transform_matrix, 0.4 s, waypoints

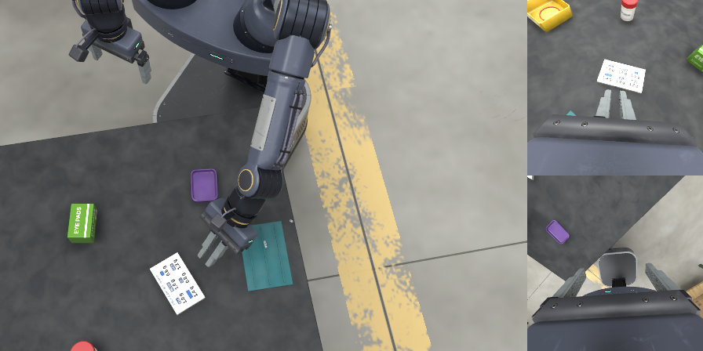R 445 -3 250, 0 0 -100, 0 -100 0, 110. L 675 326 72, 63 -21 -75, -32 -95 0, 15. Camera 995 586 1383, -38 -17 -91, -47 88 3
right matrix: 1.000 0.000 -0.003 0.445 0.000 -1.000 -0.002 -0.003 -0.003 0.002 -1.000 0.250; gripper: 0.110
left matrix: 0.713 -0.318 0.625 0.675 -0.240 -0.948 -0.208 0.326 0.659 -0.001 -0.752 0.072; gripper: 0.015

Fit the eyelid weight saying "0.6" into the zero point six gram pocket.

right matrix: 1.000 0.000 -0.001 0.445 0.000 -1.000 -0.001 -0.003 -0.001 0.001 -1.000 0.250
left matrix: 0.819 -0.057 0.572 0.532 -0.044 -0.998 -0.035 0.413 0.573 0.003 -0.820 0.060
